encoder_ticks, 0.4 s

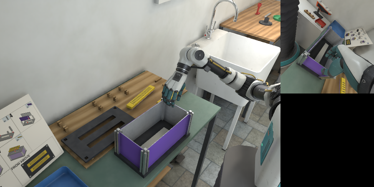R joints 21 57 112 97 -95 -43, 407 -322 1036, -1 4 -100, 25 97 3, 45, tips 15 17 124, 21 77 125, 4 77 125, -13 77 122, -27 79 110. Torso joints 380. Base. Camera 248 581 1742, 28 -75 -60, -93 -37 4
2289,2696,3323,3157,963,1555,45,15,17,124,21,77,125,4,77,125,-13,77,122,-27,79,110,380,0,0,2048

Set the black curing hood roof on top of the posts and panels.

2366,2523,3320,2937,907,1742,45,15,17,124,21,77,125,4,77,125,-13,76,122,-27,79,110,380,0,0,2048
